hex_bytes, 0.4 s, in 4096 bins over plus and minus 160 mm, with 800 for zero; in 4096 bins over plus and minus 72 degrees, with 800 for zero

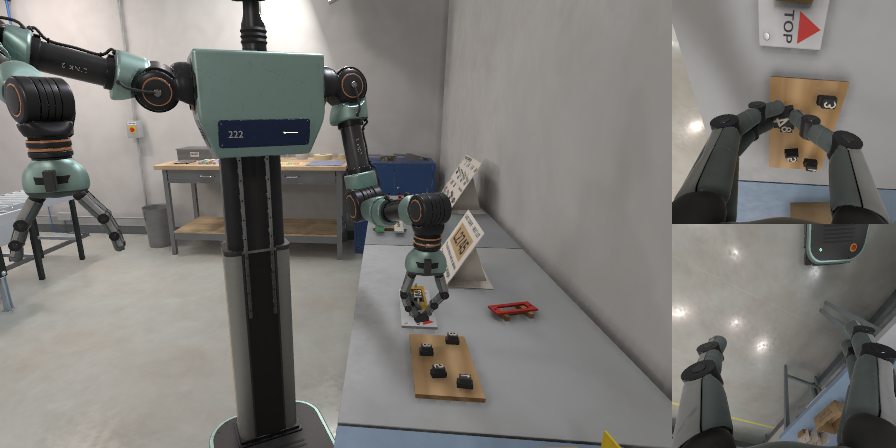R -447 216 652, 0 100 0, 92 0 38, 126, tips 0 -75 146, 12 74 147, -12 74 147. L 194 442 856, -2 100 0, 99 2 -10, 10, tips 0 14 145, 12 -8 144, -12 -18 147. Base. Camera 534, 0 27 96, 100 1 0

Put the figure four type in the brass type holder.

8068027FD800800800000800800800800800800800800800DF282B7F1820809934FFF800800800800800800800800800800800800
